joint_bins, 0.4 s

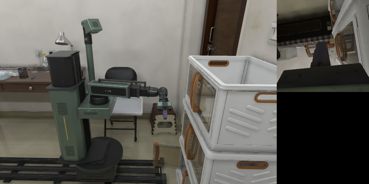R joints 10 46 46 -48 -80 81, 545 -219 723, 6 -75 -66, 100 7 0, 0. Torso joints 373. Base. Camera 406 -1309 1344, -4 93 -38, 100 4 0

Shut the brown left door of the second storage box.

128 128 128 128 128 128 0 96 128 128 128
